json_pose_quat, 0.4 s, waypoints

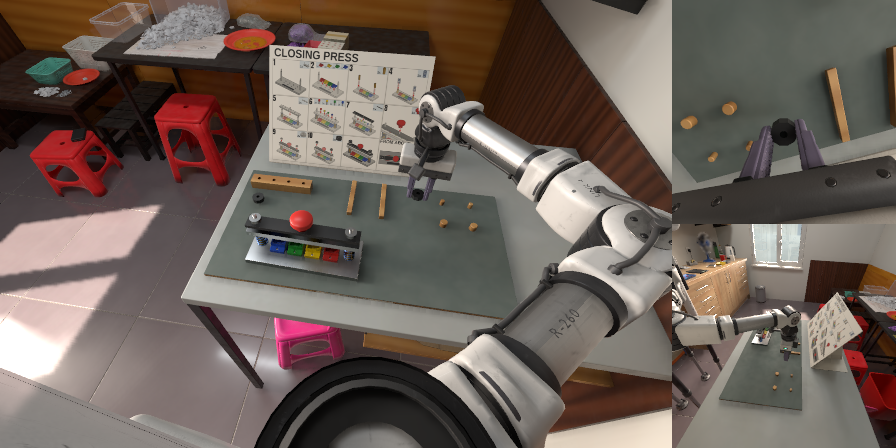R 805 -12 872, 0 -1 -100, -2 100 -1, 27. Base. Camera 243 22 1414, 60 18 -78, 29 -96 0
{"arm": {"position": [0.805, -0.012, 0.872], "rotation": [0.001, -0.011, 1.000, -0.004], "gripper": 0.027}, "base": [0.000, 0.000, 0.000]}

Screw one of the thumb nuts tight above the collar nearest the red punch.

{"arm": {"position": [0.687, 0.058, 0.951], "rotation": [-0.001, -0.251, 0.968, 0.000], "gripper": 0.016}}
